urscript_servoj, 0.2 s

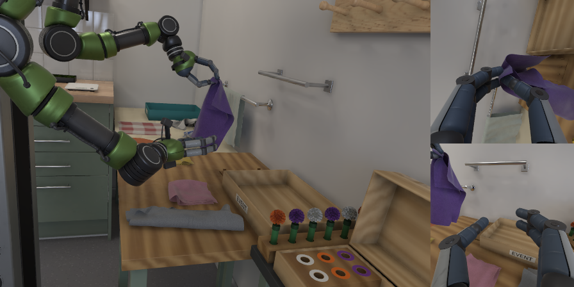R joints -10 -22 75 114 -60 -55, 407 -43 197, 91 39 12, 37 -91 17, 47, tips 0 -32 145, 12 31 147, -12 31 147. L joints 20 -19 127 27 -91 -25, 483 229 340, 88 -31 -36, -42 -16 -89, 0, tips 0 5 143, 12 -7 145, -12 -7 145. Torso joints 818. Camera 199 -919 455, 25 93 -28, 97 -23 10
servoj([-0.1777, -0.3753, 1.3093, 1.9858, -1.0402, -0.9547]) # right
rq_move(161) # right
set_thumb([0.000, -0.032, 0.145]) # right
set_index([0.012, 0.031, 0.147]) # right
set_middle([-0.012, 0.031, 0.147]) # right
servoj([0.3577, -0.3295, 2.2204, 0.4764, -1.5938, -0.4329]) # left
rq_move(255) # left
set_thumb([0.000, 0.005, 0.143]) # left
set_index([0.012, -0.007, 0.145]) # left
set_middle([-0.012, -0.007, 0.145]) # left
set_torso([0.818])

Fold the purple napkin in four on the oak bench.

servoj([-0.3510, -0.3681, 1.3153, 2.1300, -0.9276, -1.0249]) # right
rq_move(148) # right
set_thumb([0.000, -0.036, 0.145]) # right
set_index([0.012, 0.035, 0.147]) # right
set_middle([-0.012, 0.035, 0.147]) # right
servoj([0.3239, -0.3485, 2.2347, 0.4492, -1.5532, -0.3608]) # left
rq_move(254) # left
set_thumb([0.000, -0.005, 0.137]) # left
set_index([0.012, 0.002, 0.141]) # left
set_middle([-0.012, 0.002, 0.141]) # left
